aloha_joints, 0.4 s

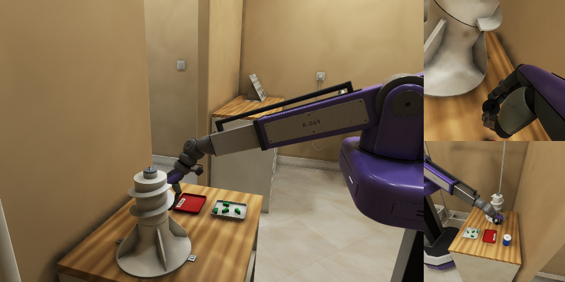R joints 13 68 150 39 -51 -73, 692 -46 61, -1 1 -100, 76 65 0, 22, tips 15 28 121, 21 65 123, 4 66 123, -12 59 119, -28 61 108. Torso joints 700. Camera 304 723 584, 27 -91 -30, -96 -29 2
[0.227, 1.184, 0.150, 0.675, -0.898, -1.280, 0.24, 0.015, 0.028, 0.121, 0.021, 0.065, 0.123, 0.004, 0.066, 0.123, -0.012, 0.059, 0.119, -0.028, 0.061, 0.108, 0.700]

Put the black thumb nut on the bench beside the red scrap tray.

[0.235, 1.124, 0.168, 0.706, -0.853, -1.337, 0.08, 0.017, 0.039, 0.119, 0.021, 0.057, 0.122, 0.004, 0.062, 0.122, -0.012, 0.059, 0.119, -0.028, 0.061, 0.108, 0.700]
